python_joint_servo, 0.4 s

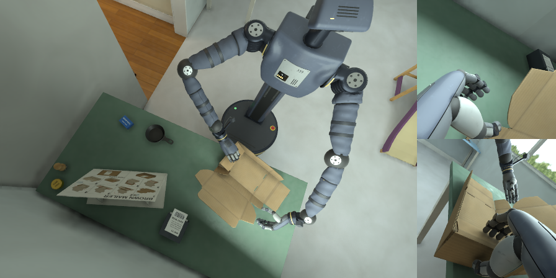R joints 75 39 -120 98 55 0 14, 474 -44 837, 11 27 -96, 34 89 30, 52, tips 15 13 124, 21 80 125, 4 80 125, -12 81 122, -28 83 110. L joints 66 27 -117 22 12 49 169, 701 241 866, -2 -93 -37, -90 -14 40, 56, tips 15 -12 124, 21 -82 126, 4 -83 126, -13 -83 122, -28 -85 109. Torso joints 754. Base. Camera 791 -95 1981, -27 -9 -96, -49 87 5
right.servo_j([1.309, 0.684, -2.088, 1.714, 0.965, -0.001, 0.241])
right.gripper.move(0.052)
right.move_thumb(0.015, 0.013, 0.124)
right.move_index(0.021, 0.080, 0.125)
right.move_middle(0.004, 0.080, 0.125)
right.move_ring(-0.012, 0.081, 0.122)
right.move_little(-0.028, 0.083, 0.110)
left.servo_j([1.158, 0.465, -2.040, 0.379, 0.211, 0.861, 2.952])
left.gripper.move(0.056)
left.move_thumb(0.015, -0.012, 0.124)
left.move_index(0.021, -0.082, 0.126)
left.move_middle(0.004, -0.083, 0.126)
left.move_ring(-0.013, -0.083, 0.122)
left.move_little(-0.028, -0.085, 0.109)
torso.move(0.754)
base.move(0.000, 0.000, 0.000)

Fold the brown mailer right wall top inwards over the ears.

right.servo_j([1.309, 0.683, -2.090, 1.711, 0.966, 0.000, 0.243])
right.gripper.move(0.051)
right.move_middle(0.004, 0.078, 0.125)
right.move_little(-0.028, 0.083, 0.109)
left.servo_j([1.170, 0.484, -2.038, 0.444, 0.209, 0.815, 2.944])
left.gripper.move(0.047)
left.move_thumb(0.015, -0.017, 0.124)
left.move_index(0.021, -0.077, 0.126)
left.move_middle(0.004, -0.078, 0.126)
left.move_ring(-0.013, -0.078, 0.122)
left.move_little(-0.028, -0.080, 0.109)
